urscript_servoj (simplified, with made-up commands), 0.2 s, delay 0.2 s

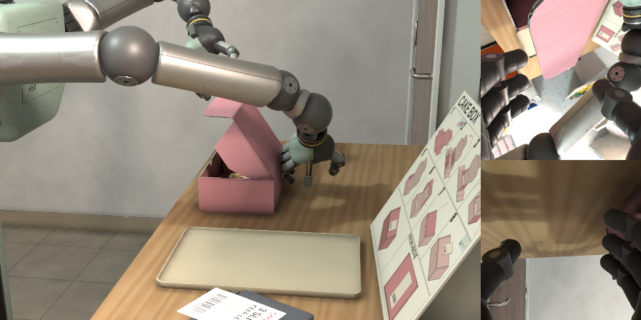R joints 97 10 -123 50 -20 52 -18, 712 45 46, -3 70 -71, -100 -4 -1, 72, tips 0 -45 145, 23 44 147, 0 45 146, -23 44 147. L joints 122 59 -106 129 -34 9 -21, 504 44 239, 34 -73 -59, 86 -1 51, 56, tips 0 38 145, 23 -36 147, 0 -36 147, -23 -36 146. Torso joints 661. Base. Camera 778 -1345 508, -15 94 -30, 99 15 -2
right: servoj([1.6881, 0.1727, -2.1531, 0.8735, -0.3502, 0.8995, -0.3070])
right: rq_move(109)
right: set_thumb([0.000, -0.045, 0.145])
right: set_index([0.023, 0.044, 0.147])
right: set_middle([0.000, 0.045, 0.146])
right: set_ring([-0.023, 0.044, 0.147])
left: servoj([2.1227, 1.0245, -1.8537, 2.2553, -0.5922, 0.1516, -0.3715])
left: rq_move(141)
left: set_thumb([0.000, 0.038, 0.145])
left: set_index([0.023, -0.036, 0.147])
left: set_middle([0.000, -0.036, 0.147])
left: set_ring([-0.023, -0.036, 0.146])
set_torso([0.661])
set_base([0.000, 0.000, 0.0000])

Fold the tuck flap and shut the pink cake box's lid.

right: servoj([1.6883, 0.1734, -2.1527, 0.8748, -0.3501, 0.8987, -0.3072])
right: rq_move(107)
right: set_thumb([0.000, -0.046, 0.145])
right: set_ring([-0.023, 0.045, 0.147])
left: servoj([2.1527, 0.8132, -1.8533, 2.0129, -0.7336, 0.4098, -0.1947])
left: rq_move(140)
left: set_index([0.023, -0.037, 0.147])
left: set_middle([0.000, -0.037, 0.147])
left: set_ring([-0.023, -0.037, 0.147])
